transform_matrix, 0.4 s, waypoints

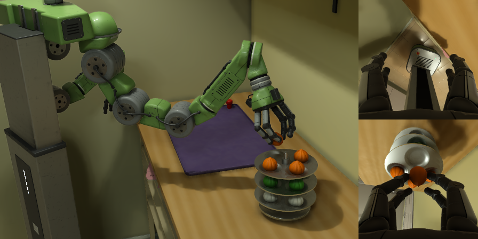R 352 -698 1069, -3 -49 -87, 100 -7 0, 34, tips 18 -25 146, 18 25 147, -18 21 145, -18 -21 146. L 344 193 901, 0 0 -100, 31 -95 0, 126, tips 18 74 147, 18 -74 147, -18 -74 147, -18 74 147. Base. Camera -632 -1531 1663, 55 74 -38, 78 -62 -6
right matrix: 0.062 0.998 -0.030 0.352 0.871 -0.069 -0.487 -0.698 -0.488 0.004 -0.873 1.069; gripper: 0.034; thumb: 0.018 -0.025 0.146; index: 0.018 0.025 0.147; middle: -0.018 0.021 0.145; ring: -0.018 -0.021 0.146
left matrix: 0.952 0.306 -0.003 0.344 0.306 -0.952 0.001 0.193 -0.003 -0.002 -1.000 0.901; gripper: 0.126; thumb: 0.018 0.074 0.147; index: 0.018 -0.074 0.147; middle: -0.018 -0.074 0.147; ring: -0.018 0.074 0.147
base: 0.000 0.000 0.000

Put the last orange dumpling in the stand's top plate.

right matrix: 0.062 0.998 -0.030 0.351 0.871 -0.068 -0.487 -0.697 -0.488 0.004 -0.873 1.063; gripper: 0.020; thumb: 0.018 -0.021 0.145; index: 0.018 0.021 0.146; ring: -0.018 -0.022 0.146
left matrix: 0.952 0.306 -0.003 0.344 0.306 -0.952 0.000 0.193 -0.003 -0.001 -1.000 0.901
